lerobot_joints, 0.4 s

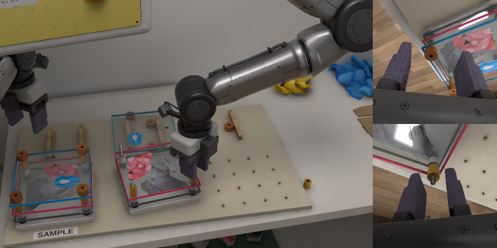R joints -36 57 -62 132 -13 -70 49, -37 -239 905, 0 0 -100, 50 -86 0, 28. L joints -25 7 -38 133 -10 -109 -10, 164 76 966, 0 0 -100, -71 -71 0, 56. Torso joints 634. Base. Camera -801 46 1628, 76 -26 -60, -33 -94 0
{"right_j1.pos": -36.3, "right_j2.pos": 56.5, "right_j3.pos": -62.3, "right_j4.pos": 132.4, "right_j5.pos": -13.0, "right_j6.pos": -69.9, "right_j7.pos": 49.2, "right_grip.pos": 29, "left_j1.pos": -24.8, "left_j2.pos": 7.1, "left_j3.pos": -38.5, "left_j4.pos": 133.0, "left_j5.pos": -10.3, "left_j6.pos": -108.9, "left_j7.pos": -10.4, "left_grip.pos": 60, "t1.pos": 634.0, "forward.pos": 0.0, "left.pos": 0.0, "turn_left.pos": 0.0}

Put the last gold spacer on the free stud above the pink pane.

{"right_j1.pos": -39.9, "right_j2.pos": 70.5, "right_j3.pos": -62.1, "right_j4.pos": 132.5, "right_j5.pos": -15.3, "right_j6.pos": -58.7, "right_j7.pos": 49.5, "right_grip.pos": 33, "left_j1.pos": -24.8, "left_j2.pos": 7.1, "left_j3.pos": -38.5, "left_j4.pos": 133.1, "left_j5.pos": -10.3, "left_j6.pos": -108.9, "left_j7.pos": -10.4, "left_grip.pos": 60, "t1.pos": 633.9, "forward.pos": 0.0, "left.pos": 0.0, "turn_left.pos": 0.0}
